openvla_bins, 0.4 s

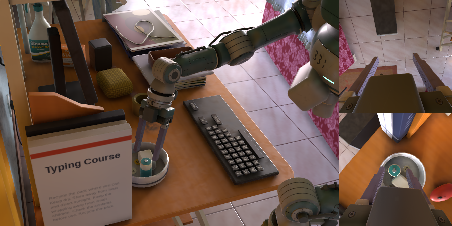R -62 103 1123, -24 91 33, -84 -37 40, 50. L 198 322 825, -5 79 61, -34 -59 73, 80. Camera 870, 5 -79 -61

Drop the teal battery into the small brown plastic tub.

128 142 138 128 128 128 159 128 128 128 128 128 128 255
